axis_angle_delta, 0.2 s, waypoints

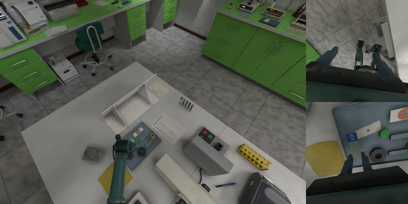R 420 -575 52, 0 0 -100, 67 -74 0, 25. L 326 243 313, 0 0 -100, 0 -100 0, 110. Base. Camera 257 -692 860, 55 -7 -84, -10 -99 1

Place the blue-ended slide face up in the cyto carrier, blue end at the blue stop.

right position: 1.1 5.9 2.9; rotation: -0.03 0.01 1.00 9.8; gripper: 2.3
left position: 0.1 0.0 0.0
base: 0.0 0.0 0.0
